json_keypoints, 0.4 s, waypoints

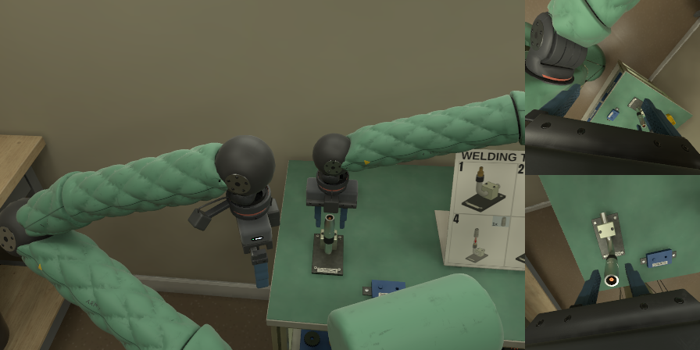R 513 129 171, 0 0 -100, 0 -100 0, 44. L 262 259 360, 0 0 -100, 94 33 0, 110. Camera -254 135 1038, 72 14 -68, 13 -99 -6
{"right": {"points": [513.4, 128.9, 291.4, 513.1, 161.0, 171.4, 512.9, 96.8, 171.4]}, "left": {"points": [262.5, 258.3, 479.9, 323.6, 280.0, 359.9, 201.2, 237.1, 359.9]}}

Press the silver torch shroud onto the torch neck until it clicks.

{"right": {"points": [512.9, 130.7, 340.8, 512.7, 182.6, 220.7, 512.7, 78.4, 220.9]}, "left": {"points": [262.4, 258.5, 479.8, 324.1, 279.3, 360.0, 201.1, 238.0, 359.7]}}
